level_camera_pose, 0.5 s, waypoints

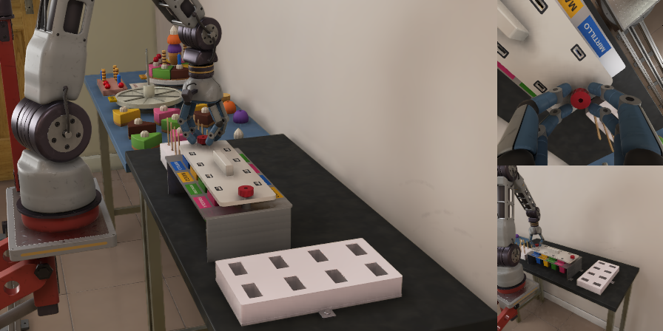R -114 558 1705, 1 100 0, -93 1 36, 24, tips 19 -20 146, 18 20 146, -18 21 146, -18 -21 146. Camera 698, 0 35 94, 100 1 0
R472639676501600500407501536024t500500500i500500500m500500500r500500500

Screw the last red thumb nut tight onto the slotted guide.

R472639676500600500413500451009t500508500i500492500m500491500r500509500
